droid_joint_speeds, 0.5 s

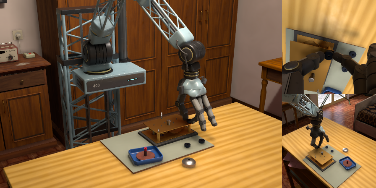R joints 1 32 20 103 -14 47 10, 694 159 86, 0 1 -100, 97 26 0, 18, tips 0 -22 175, 30 103 174, 0 19 178, -30 95 176. Torso joints 469. Camera 1800 -636 699, -83 43 -35, 46 89 -1

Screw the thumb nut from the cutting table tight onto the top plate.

[-0.21, -0.03, -0.28, 0.00, 0.22, -0.03, 1.10, 0.98, 0.000, 0.000, 0.000, 0.000, 0.000, 0.000, 0.000, 0.000, 0.000, 0.000, 0.000, 0.000, 0.000]
